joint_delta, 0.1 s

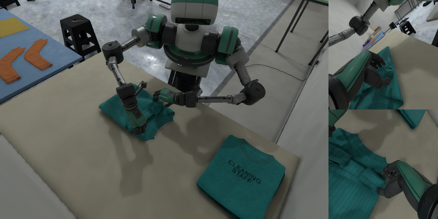R joints 98 31 -79 74 90 -83 -27, 600 -122 56, -13 -36 -92, 32 87 -38, 44, tips 15 17 124, 21 76 125, 4 76 125, -13 76 122, -27 78 109. L joints 78 39 -71 105 119 -60 -59, 410 -47 57, -13 -35 -93, 32 87 -38, 43, tips 15 -17 124, 21 -75 125, 4 -76 125, -13 -76 122, -28 -78 109. Torso joints 156. Base. Camera 1137 158 852, -64 -17 -75, -31 95 5

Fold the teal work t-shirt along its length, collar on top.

R493528517529509517498501t500500500i500500500m500500500r500500500l499499500 L530489488509473494541499t500500500i500500500m500500500r500500500l500500500 B500500500
